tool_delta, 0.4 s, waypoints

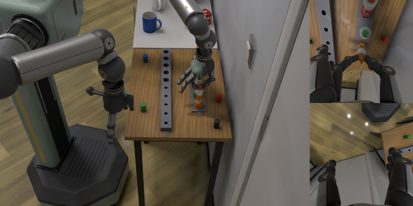R -126 895 764, 0 100 0, 25 0 97, 126, tips 0 -75 145, 23 74 147, 0 74 147, -23 74 147. L 180 1024 1068, 0 100 0, 100 0 5, 10, tips 0 15 144, 23 -85 142, 0 -13 146, -23 -80 144. Base. Camera 1156, -1 73 69, 100 1 0

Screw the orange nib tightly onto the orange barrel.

R500500500500500500500 L500501501500499602490t500486494i500503501m500520490r500503501 B500500500
